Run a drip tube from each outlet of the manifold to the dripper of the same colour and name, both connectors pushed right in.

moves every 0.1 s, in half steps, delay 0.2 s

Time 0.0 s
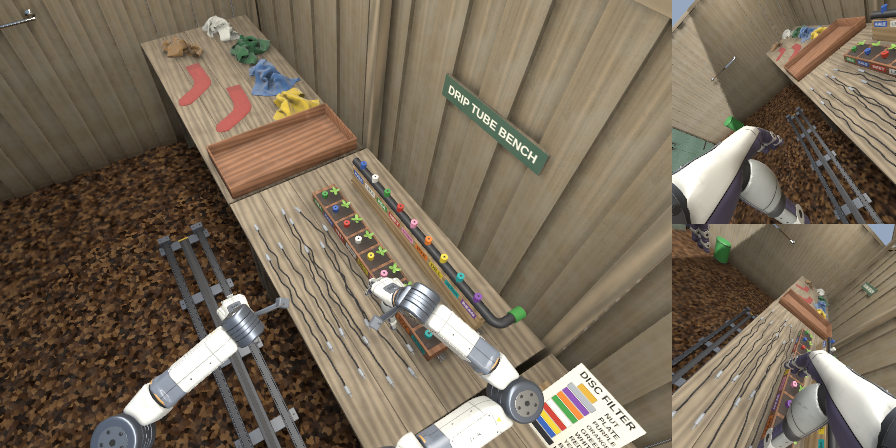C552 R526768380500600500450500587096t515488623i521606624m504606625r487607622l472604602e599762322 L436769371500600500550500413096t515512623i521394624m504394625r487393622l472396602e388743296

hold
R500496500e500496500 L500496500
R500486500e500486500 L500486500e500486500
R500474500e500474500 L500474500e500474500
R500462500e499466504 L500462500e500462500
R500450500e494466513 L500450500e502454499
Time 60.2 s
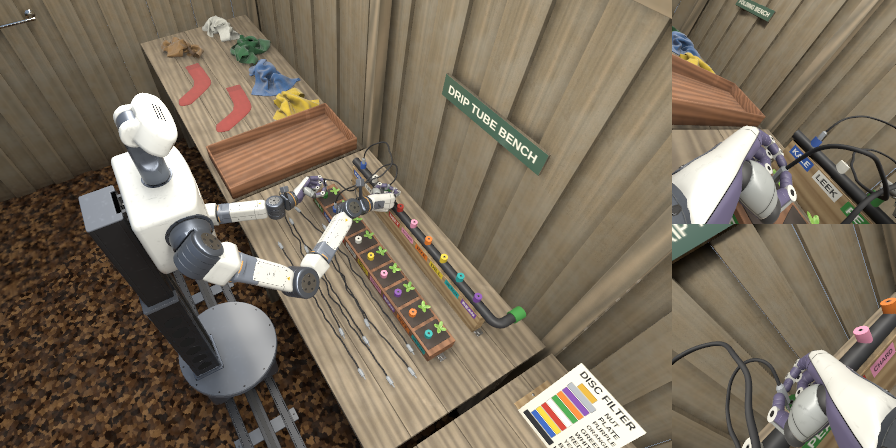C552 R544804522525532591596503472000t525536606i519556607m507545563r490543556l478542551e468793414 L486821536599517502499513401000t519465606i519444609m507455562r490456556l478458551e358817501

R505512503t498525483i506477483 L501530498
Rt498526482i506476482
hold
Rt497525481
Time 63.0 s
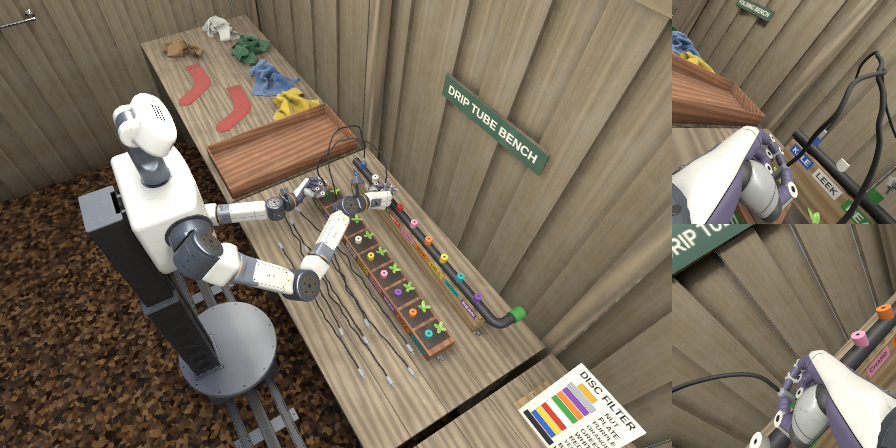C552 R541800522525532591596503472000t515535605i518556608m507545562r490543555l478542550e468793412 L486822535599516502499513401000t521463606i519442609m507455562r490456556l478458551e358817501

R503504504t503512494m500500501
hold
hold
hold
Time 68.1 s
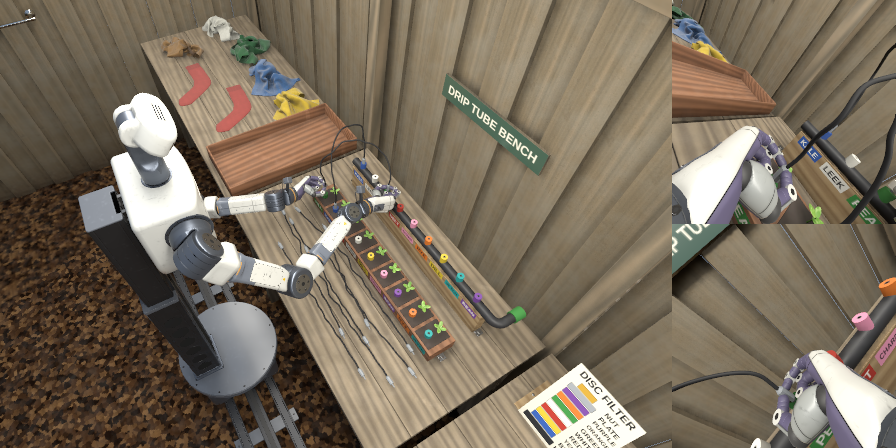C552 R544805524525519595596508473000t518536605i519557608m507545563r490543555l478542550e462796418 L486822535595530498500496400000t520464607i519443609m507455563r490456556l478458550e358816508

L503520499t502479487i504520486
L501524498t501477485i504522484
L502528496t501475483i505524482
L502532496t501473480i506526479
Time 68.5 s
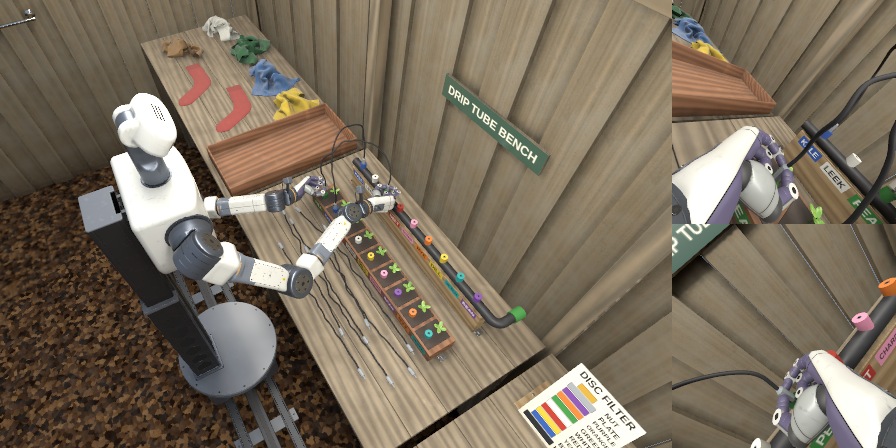C552 R544805524525519595596508473000t518536605i519557608m507545563r490543555l478542550e462796418 L486822535595530498499497400000t522464606i519443609m507455563r490456556l478458550e359816508

L502532496t500473480i507528477
hold
hold
hold
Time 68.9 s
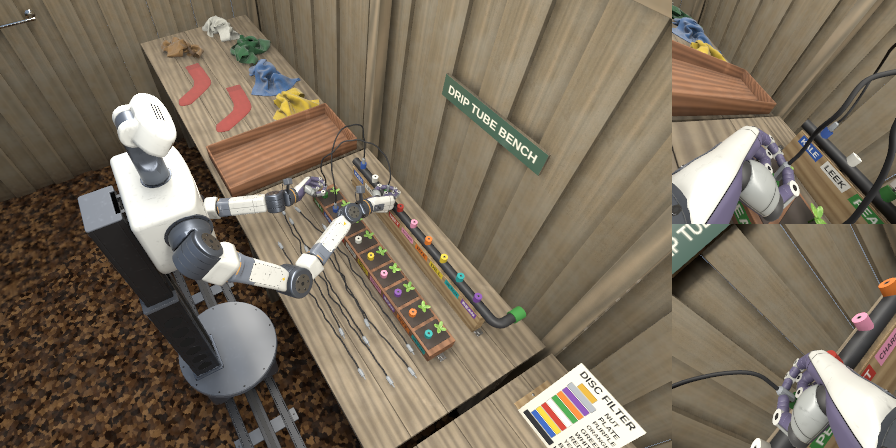C552 R544805524525518595596508473000t518536605i519557608m507545563r490543555l478542550e462796418 L486823535596529498499497400000t524462606i518442609m507455563r490456556l478458550e359816508

Ri507474476 L501524494
L501520494
L500520491
hold
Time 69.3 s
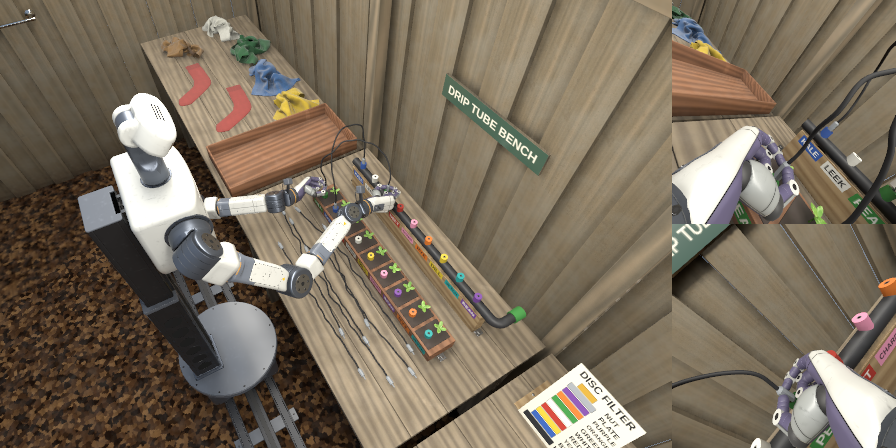C552 R544805524525518595596508473000t518536605i519557608m507545563r490543555l478542550e462796418 L486823535595530498499497400000t524461606i518442609m507455563r490456556l478458550e359817508

L502526492
L501530494
L501530494
hold
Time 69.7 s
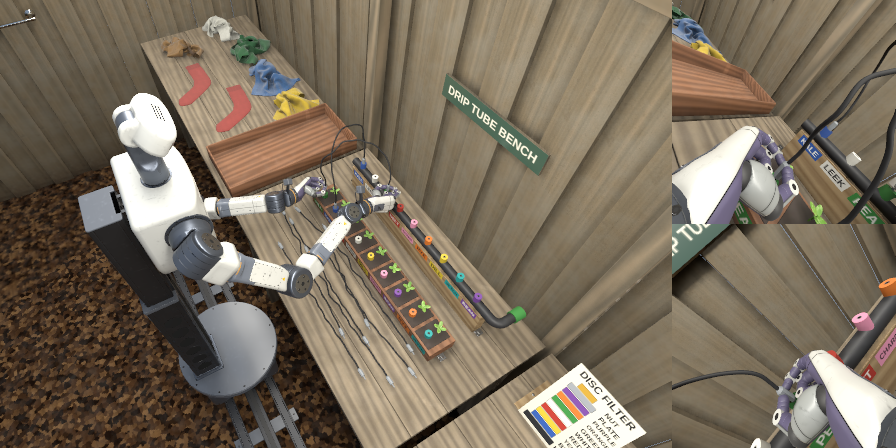C552 R544805524525519595596508473000t518536605i519557608m507545563r490543555l478542550e462796418 L486823535595530499499497400000t524461605i518441609m507455563r490456556l478458550e359817507

hold
L501518494
L501506494
L503494495e499500506
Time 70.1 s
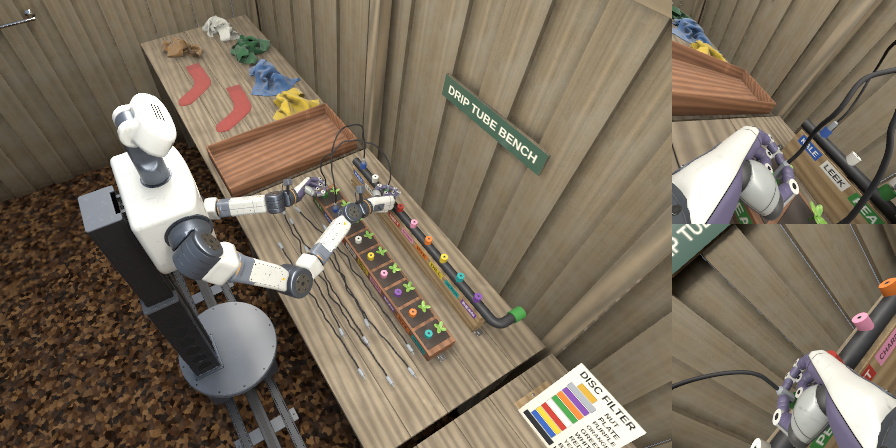C552 R544805524525518595596508473000t518536605i519557608m507545563r490543555l478542550e462796418 L486823535595530499499497400000t524461605i518441609m507455563r490456556l478458550e359817507

L502484496500500500500e497498521
L499484497508500493500e493498526
L496496495516500488500t499479483i506527480m500499499e487498511
L495504493519502485500t498482487i505524484m500499498r499500498l500500499
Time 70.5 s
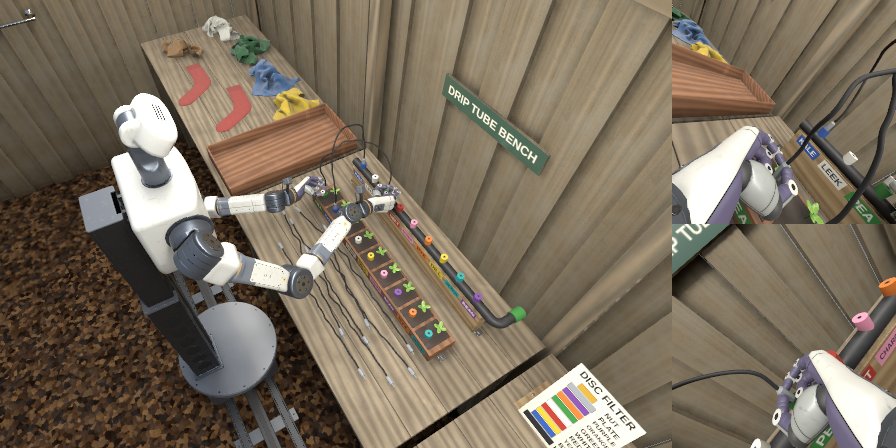C552 R544805524525518595596508473000t518536605i519556608m507545563r490543555l478542550e462797418 L486820534595530499499498400000t523461606i518441609m507455563r490456556l478458550e359817509

L495504493519502485500t498486490i505521488
L497504496514500492500t498488492i504517490r500500499
R499522502 Li503517491m500500501
L504502502500500500500
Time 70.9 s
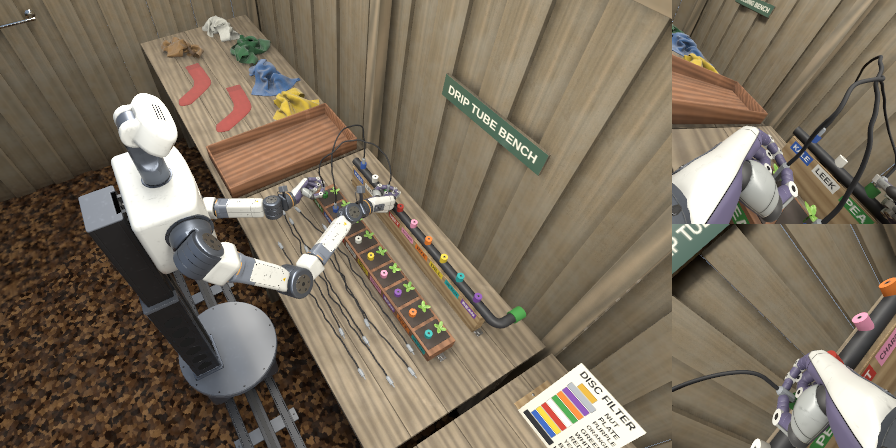C552 R544805524525518595596508473000t518536605i519557608m507545563r490543555l478542550e462796418 L484820532598521501499511401000t522463606i518442609m507454561r489456554l478458549e356816510

hold
hold
hold
Rt503524487i507474475 Lr500500501l500500501
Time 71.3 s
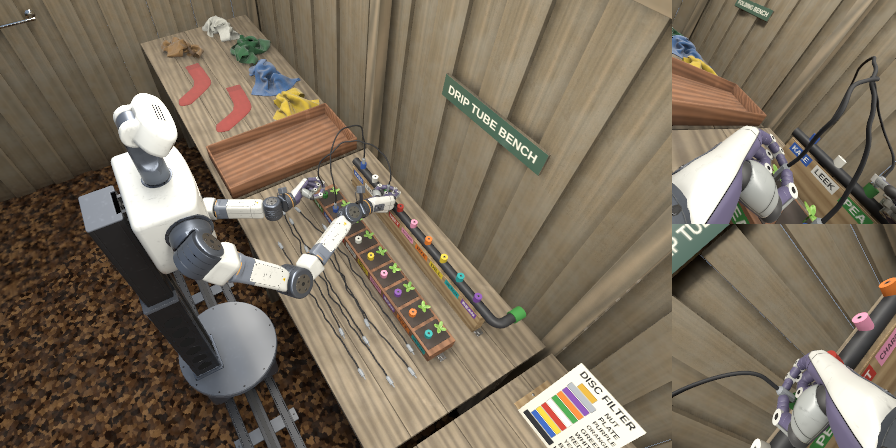C552 R545805524525518595596508473000t518536605i519556608m507545563r490543555l478542550e462796418 L484820532598520502499512401000t521463606i519442610m507454562r490456554l478458549e356816510

L503504506496500503500
L503506511491500509500
L506506515486500513500
L507508513
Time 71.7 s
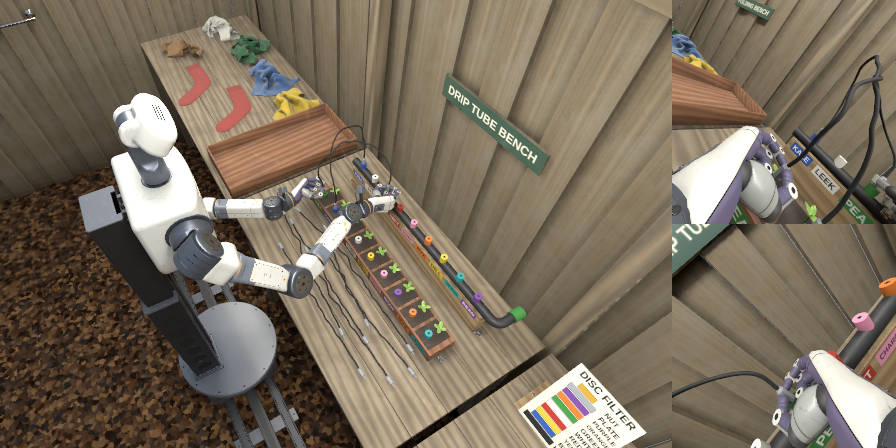C552 R544805524525518595596508473000t518536605i519556608m507545563r490543555l478542550e462796418 L484820533598522501499510401000t521463606i520442610m507454562r490456555l478458550e356816510

L509512512
L509512509t501486492m500501501
L510510507
L509508505
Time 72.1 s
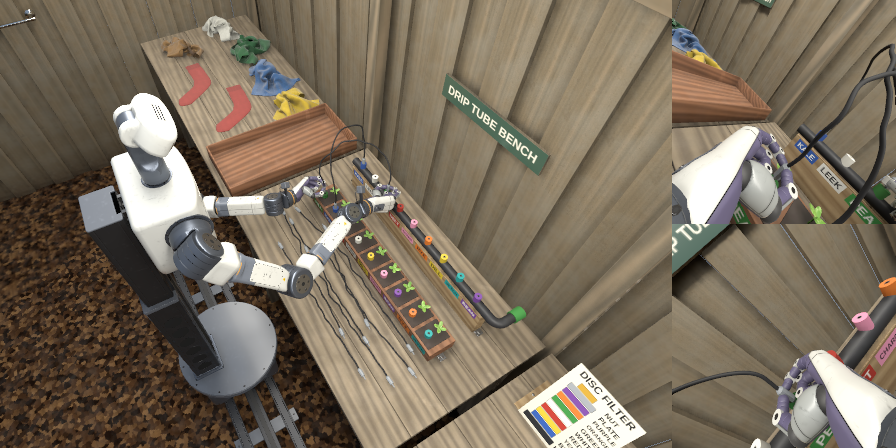C552 R544805524525518595596508473000t518536605i519556608m507545563r490543555l478542550e462796418 L485822535596526500499505400000t521463606i520442610m507454562r490456556l477458550e357816511

L507508504
L502512501
L500518500t500484491i502517489
L501522498t500482489i503519487
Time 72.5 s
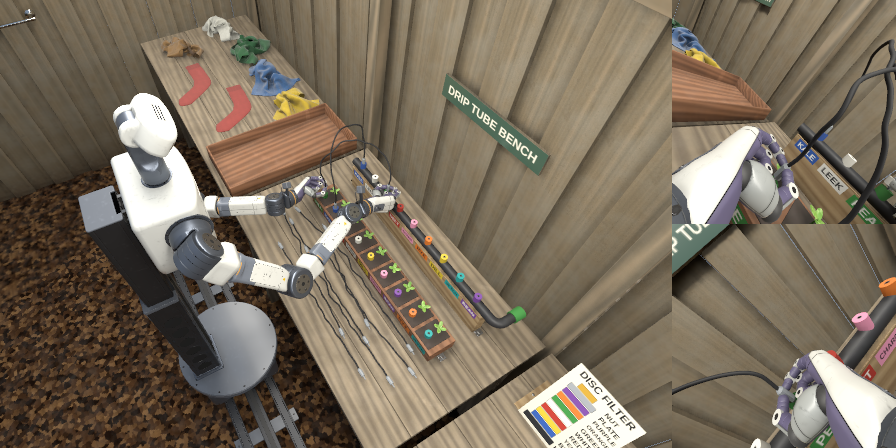C552 R544805524525518595596508473000t518536605i519556608m507545563r490543555l478542550e462796418 L486822536597526500499505400000t522464606i520443610m507455563r490456556l477458550e358816511

L503526499t501479486i504522484
L504532497t501477484i505524482
L502534496t498475482i506527478
Lt498474481i507529476
